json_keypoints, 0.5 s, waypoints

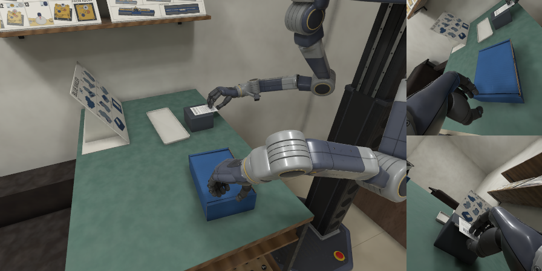R 344 -404 878, 72 -2 -69, 69 -2 73, 12, tips 15 32 124, 21 59 125, 4 60 125, -13 59 121, -27 62 109. L 527 138 932, 1 -3 -100, -41 91 -3, 26, tips 15 -26 124, 21 -67 125, 4 -68 125, -13 -68 121, -28 -70 109. Base. Camera 732 482 1387, -29 -77 -57, -93 37 -2
{"right": {"points": [256.8, -401.5, 960.7, 332.6, -403.8, 866.4, 354.9, -404.3, 889.8], "thumb": [15.4, 32.5, 124.2], "index": [20.9, 59.4, 125.3], "middle": [3.8, 60.1, 125.1], "ring": [-12.5, 58.8, 121.5], "little": [-27.3, 62.1, 108.8]}, "left": {"points": [525.2, 141.4, 1051.6, 517.2, 158.7, 930.8, 536.0, 116.6, 932.4], "thumb": [15.0, -26.2, 124.0], "index": [20.9, -67.0, 125.4], "middle": [4.3, -67.5, 124.9], "ring": [-12.8, -67.6, 121.4], "little": [-27.5, -69.8, 109.1]}, "base": [0.0, 0.0, 0.000]}

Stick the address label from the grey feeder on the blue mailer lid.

{"right": {"points": [256.8, -401.6, 960.7, 336.9, -403.9, 870.8, 350.7, -404.3, 885.3], "thumb": [15.3, 38.2, 124.5], "index": [21.0, 54.0, 124.9], "middle": [3.7, 55.7, 125.0], "ring": [-12.6, 50.9, 121.6], "little": [-27.5, 52.4, 108.8]}, "left": {"points": [525.2, 141.4, 1051.5, 517.2, 158.9, 930.8, 536.1, 116.3, 932.4], "thumb": [15.0, -25.2, 124.1], "index": [20.9, -67.2, 125.4], "little": [-27.6, -70.3, 109.1]}}
